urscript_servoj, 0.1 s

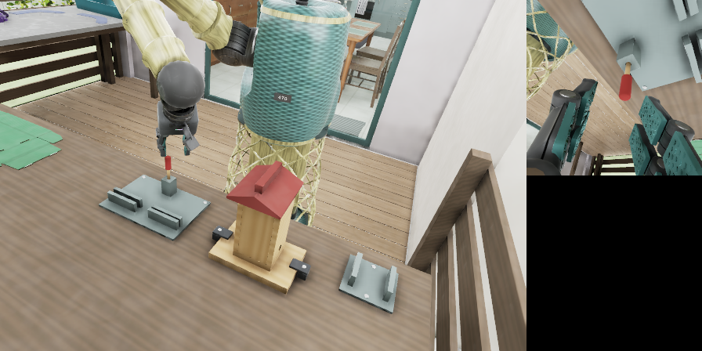R joints 133 30 40 106 -47 -90 19, 618 -213 988, -45 -27 -85, 50 -87 2, 45. Torso joints 562. Camera 1294 88 1413, -82 -9 -56, -19 97 12
servoj([2.3160, 0.5232, 0.6942, 1.8567, -0.8267, -1.5739, 0.3281])
rq_move(153)
set_torso([0.562])

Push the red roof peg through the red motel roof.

servoj([2.2984, 0.5371, 0.6647, 1.8835, -0.8642, -1.5871, 0.2618])
